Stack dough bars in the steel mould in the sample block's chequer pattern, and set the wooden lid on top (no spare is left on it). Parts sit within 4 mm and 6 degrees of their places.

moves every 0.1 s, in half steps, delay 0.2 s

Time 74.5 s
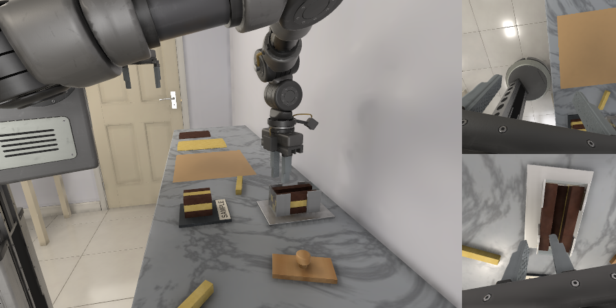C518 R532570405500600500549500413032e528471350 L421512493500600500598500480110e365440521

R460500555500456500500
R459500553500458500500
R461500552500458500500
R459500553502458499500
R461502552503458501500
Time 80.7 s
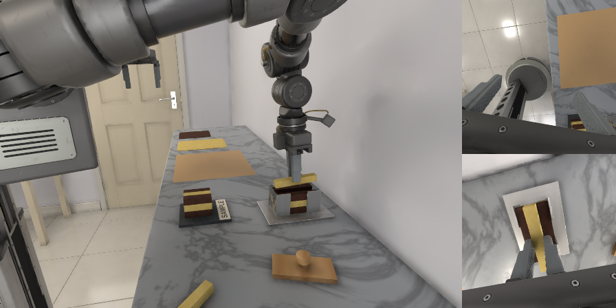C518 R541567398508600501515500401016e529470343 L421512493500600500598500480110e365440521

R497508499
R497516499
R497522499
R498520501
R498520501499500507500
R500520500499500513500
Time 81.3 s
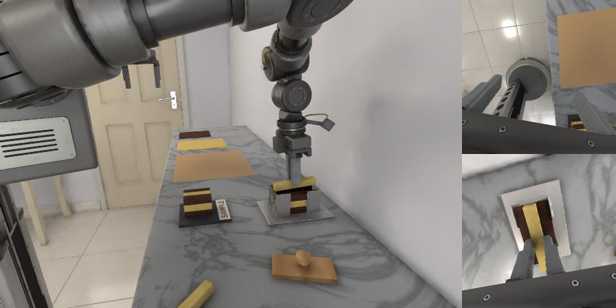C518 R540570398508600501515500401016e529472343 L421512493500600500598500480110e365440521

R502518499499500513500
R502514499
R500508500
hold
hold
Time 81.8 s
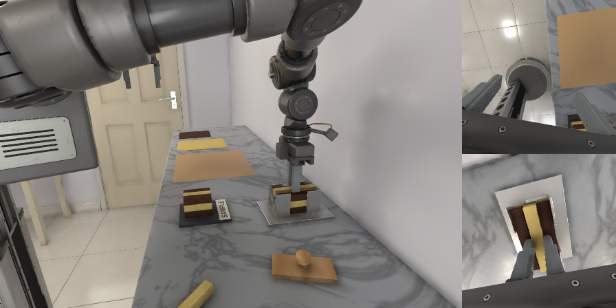C518 R541574398500600500515500401016e530476344 L421512493500600500598500480110e365440521

hold
hold
R500500500500500500510
R500500500500500500507
hold
hold
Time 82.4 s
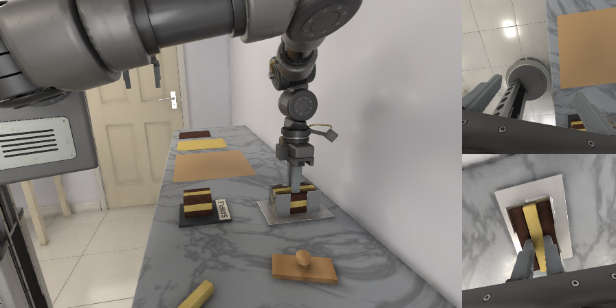C518 R541575398500600500515500401016e530476344 L421512493500600500598500480110e365440521

hold
hold
R500496496500496500521
R498488490500488500500
R497480477500478500500
R494480464500470500500
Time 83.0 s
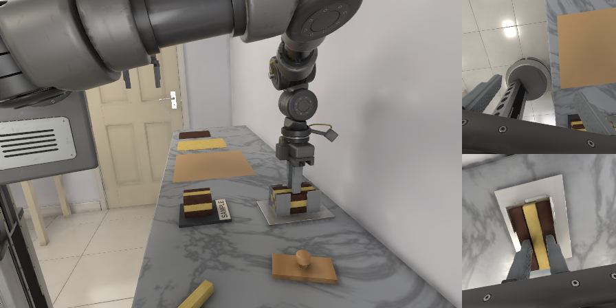C518 R540574397500600500519500402034e530476343 L421512493500600500598500480110e365440521

R493484451500466500500
R492490447500464500500
R493492445500462500500
R490494444500462500500
R490496442498462501500e499498444
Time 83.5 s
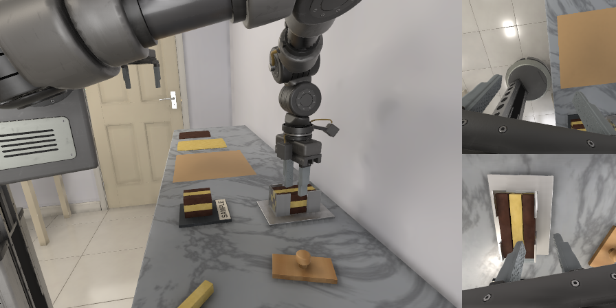C518 R539570386501600500546500411044e530471333 L421512493500600500598500480110e365440521

R490496442498462501500e498504442
R491498441500462500500
R492500443501462502500
R492500443500462500500
R490500444500462500500e493514440
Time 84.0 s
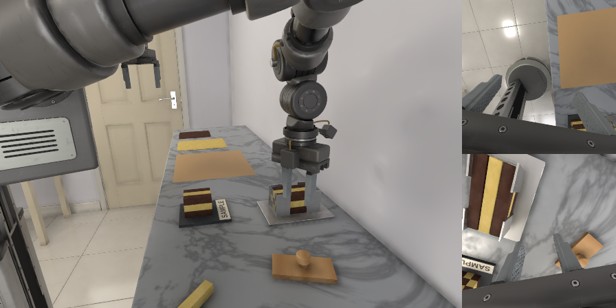C518 R537570373500600500569500428044e529471321 L421512493500600500598500480110e365440521

R490500444500462500500e492518438
R492502443498462501500
R492502443498460501500
R492504443500462500500
R492504447500464500500
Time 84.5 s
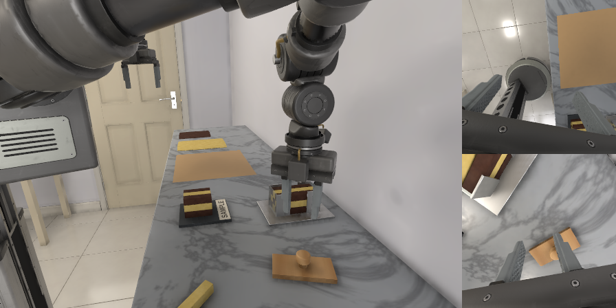C518 R535570359500600500589500454044e527473306 L421512493500600500598500480110e365440521

R491504452500468500500
R493504462498474501500
R495506472500482500500
R498508484500488500500
R500508494
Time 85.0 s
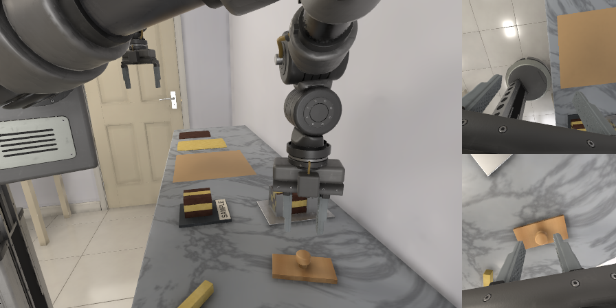C518 R533571348500600500598500480044e524475295 L421512492500600500598500480110e365440521

R501506497
hold
hold
hold
R497536493500500500489e504534499
R497570486e507556495
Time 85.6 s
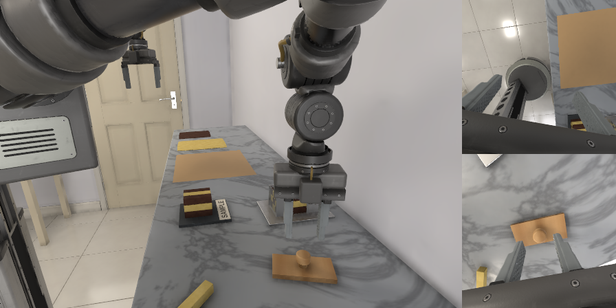C518 R533572346500600500599500484044e523476293 L421512493500600500598500480110e365440521

R497574488
R500548496
R500524500e503522501
hold
hold
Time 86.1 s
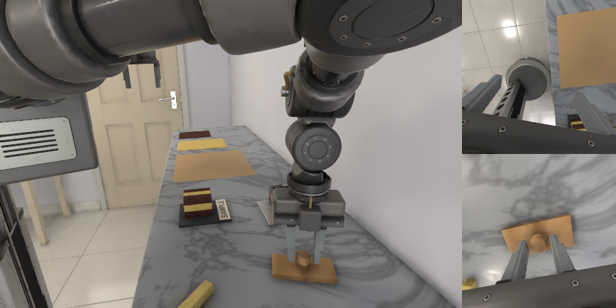C518 R533584344500600500599500484033e524485292 L421512492500600500598500480110e365440521

R499498498500500500467
hold
hold
hold
hold
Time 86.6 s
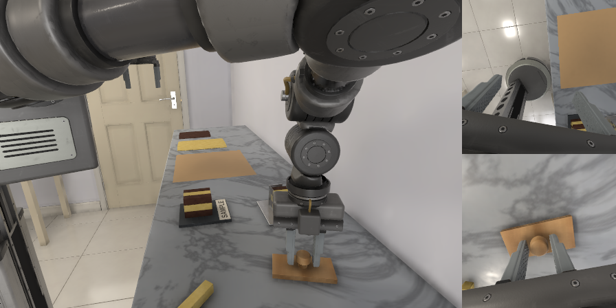C518 R532585344500600500599500484030e524486292 L421512493500600500598500480110e365440521

hold
R500496500
R500478500
R499454503500498500500
R501432513500494500500
R505422528499490498500
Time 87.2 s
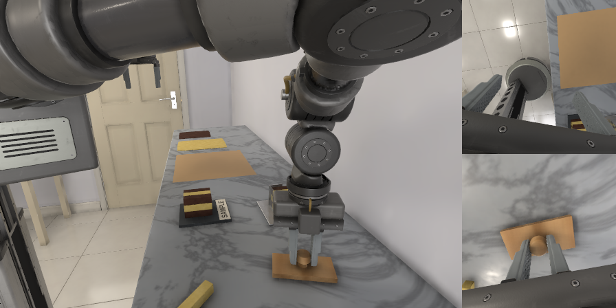C518 R532584344500600500599500484024e524486292 L421512493500600500598500480110e365440521

R509428555499486498500
R512442579499484498500
R516462595499484498500
R518476603501486497500e522474597
R516490604501486497500e519482600
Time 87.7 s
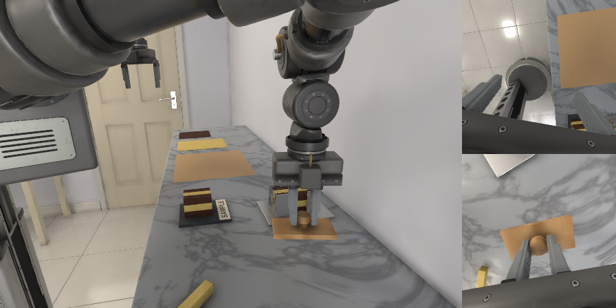C518 R534568353501600500600499493024e525476298 L421512492500600500598500480110e365440521

R516494604501484497500e515488602
R516500604501484497500e511496603
R517500601501484497500
R516502593501486497500
R512502579501488497500
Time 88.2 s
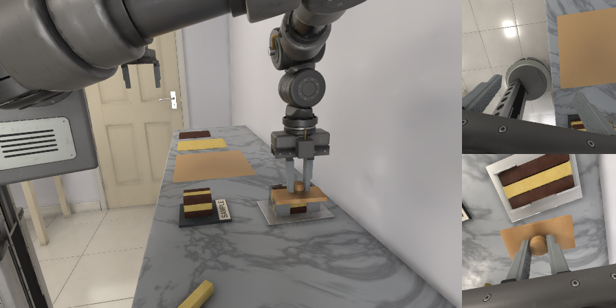C518 R538564379503600500600497506024e530472323 L421512493500600500598500480110e365440521

R509506559501492497500
R506506541501494497500
R504506522
R503506507
hold
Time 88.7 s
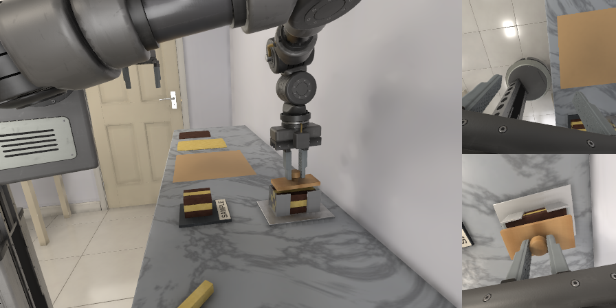C518 R541565397504600501599495515024e530473340 L421512493500600500598500480110e365440521

hold
hold
R499506498
R499512498499500498500
R499516498
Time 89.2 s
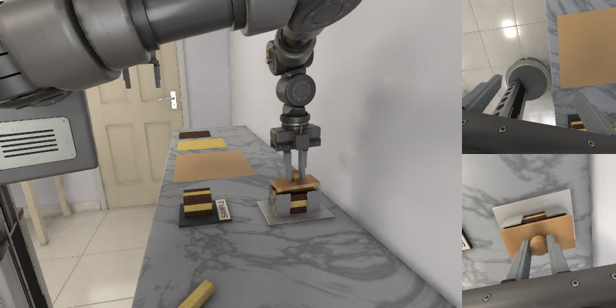C518 R541566398505600501599495515024e530474341 L421512493500600500598500480110e365440521

R497512499500500500500
R497510499499500507500
R500508500498500512500
hold
hold
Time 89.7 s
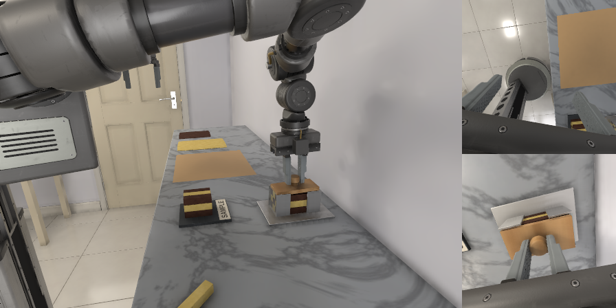C518 R541570398503600500599497515024e530476342 L421512493500600500598500480110e365440521

hold
hold
R500500500500500500519
hold
R500500500
hold
